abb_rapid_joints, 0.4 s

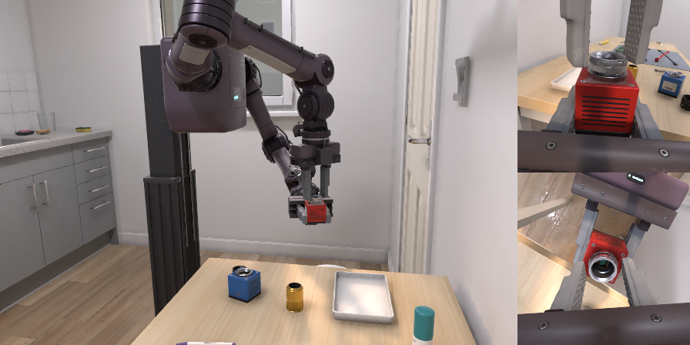R joints 120 59 -131 121 -70 5 -163, 399 -268 938, 0 0 -100, 76 65 0, 38. L joints 24 6 -73 76 -3 13 -157, 402 -283 882, 27 -96 0, -96 -27 0, 45. Torso joints 745. Camera 507 -1215 1187, -25 95 -20, 97 25 -3
T_ROB_R: MoveAbsJ [120.3,58.7,-131.2,121.3,-69.8,5.4,-162.9], vmax, fine, tool0;
T_ROB_R: g_MoveTo 38.1;
T_ROB_L: MoveAbsJ [23.7,5.6,-72.6,75.7,-3.1,13.5,-156.6], vmax, fine, tool0;
T_ROB_L: g_MoveTo 44.6;
Set_torso [744.6];

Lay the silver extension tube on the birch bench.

T_ROB_R: MoveAbsJ [120.2,58.6,-131.2,121.0,-69.8,5.7,-146.3], vmax, fine, tool0;
T_ROB_R: g_MoveTo 43.9;
T_ROB_L: MoveAbsJ [23.7,5.6,-72.5,75.7,-3.2,13.3,-156.5], vmax, fine, tool0;
T_ROB_L: g_MoveTo 34.7;
